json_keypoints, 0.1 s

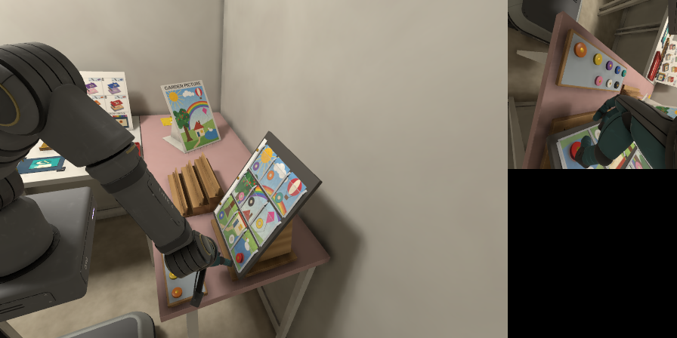R 468 -101 74, 77 0 -64, -37 83 -43, 18, tips 14 18 91, 14 61 91, 5 37 62. Base. Camera 333 -450 611, 39 73 -56, 91 -40 11
{"arm": {"points": [376.2, -101.7, 150.8, 475.0, -117.0, 81.8, 461.0, -85.4, 65.3], "thumb": [13.7, 18.0, 90.5], "index": [13.7, 61.3, 91.5], "middle": [5.2, 36.5, 62.2]}, "base": [0.0, 0.0, 0.000]}

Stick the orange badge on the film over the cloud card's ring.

{"arm": {"points": [367.5, -103.5, 159.6, 450.4, -118.8, 72.0, 433.2, -86.9, 58.7], "thumb": [13.7, 17.6, 90.6], "index": [13.3, 61.2, 91.1], "middle": [5.2, 36.6, 62.3]}, "base": [-0.1, 0.0, 0.000]}
